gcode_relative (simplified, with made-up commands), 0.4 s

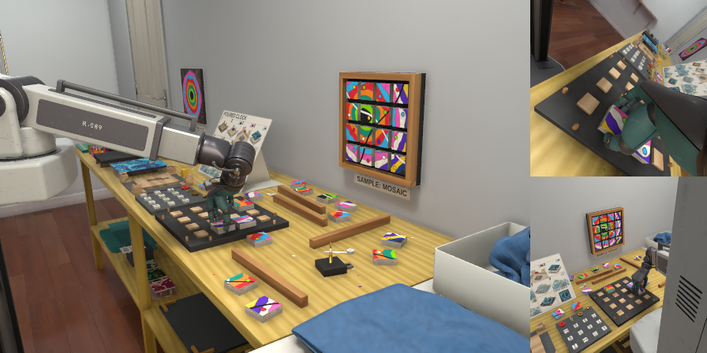R 511 -24 840, 1 2 -100, -34 94 1, 50, tips 15 16 122, 24 81 123, 6 80 123, -9 28 64, -18 31 56. Base. Camera 375 -1196 1289, 22 94 -26, 97 -23 -4

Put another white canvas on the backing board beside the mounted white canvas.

G91 G1 X-0.7 Y5.7 Z17.8 A0.7 B0.6 C0.0 S66.3
M100 (thumb) 0.1 -10.2 0.1
M100 (index) 0.1 10.0 -0.5
M100 (middle) 0.1 8.7 0.1
M100 (ring) 0.7 0.4 4.8
M100 (little) 0.7 -1.1 5.4
